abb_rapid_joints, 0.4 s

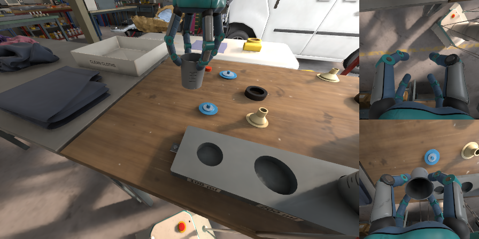R joints 83 52 -78 115 -89 82 83, 398 -155 156, 0 1 -100, -100 6 0, 50, tips 0 -31 122, 32 0 122, 0 33 123, -32 0 123. L joints 78 96 -74 126 -78 82 -44, 352 381 217, 0 0 -100, 0 -100 0, 58, tips 0 35 123, 35 0 123, 0 -36 123, -36 0 123. Torso joints 506. Base. Head -21 46. Camera 154 -29 250, 65 -25 -72, -36 -93 0
T_ROB_R: MoveAbsJ [82.6,51.9,-77.6,114.8,-89.5,82.2,82.7], vmax, fine, tool0;
T_ROB_R: g_MoveTo 50.4;
T_ROB_R: Set_thumb [0.0,-31.1,122.4];
T_ROB_R: Set_index [32.3,0.0,122.5];
T_ROB_R: Set_middle [0.0,32.7,122.6];
T_ROB_R: Set_ring [-32.4,0.0,122.5];
T_ROB_L: MoveAbsJ [78.3,95.9,-74.5,125.6,-78.0,81.6,-43.8], vmax, fine, tool0;
T_ROB_L: g_MoveTo 57.8;
T_ROB_L: Set_thumb [0.0,35.5,123.4];
T_ROB_L: Set_index [35.3,0.0,123.2];
T_ROB_L: Set_middle [0.0,-35.7,123.1];
T_ROB_L: Set_ring [-35.6,0.0,123.2];
Set_torso [506.2];
Set_base [0.0,0.0,0.0];
Set_head [-21.0,46.1];

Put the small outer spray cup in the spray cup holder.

T_ROB_R: MoveAbsJ [82.6,51.9,-77.6,114.9,-89.5,82.2,82.7], vmax, fine, tool0;
T_ROB_R: g_MoveTo 35.7;
T_ROB_R: Set_thumb [0.0,-21.7,119.5];
T_ROB_R: Set_index [19.7,0.0,119.1];
T_ROB_R: Set_middle [0.0,19.3,119.2];
T_ROB_R: Set_ring [-18.7,0.0,118.6];
T_ROB_L: MoveAbsJ [78.3,95.9,-74.5,125.6,-78.0,81.6,-43.7], vmax, fine, tool0;
T_ROB_L: g_MoveTo 58.0;
T_ROB_L: Set_thumb [0.0,35.5,123.6];
T_ROB_L: Set_index [35.1,0.0,123.4];
T_ROB_L: Set_middle [0.0,-35.4,123.5];
T_ROB_L: Set_ring [-35.9,0.0,123.6];
Set_base [-66.7,3.0,-1.7];
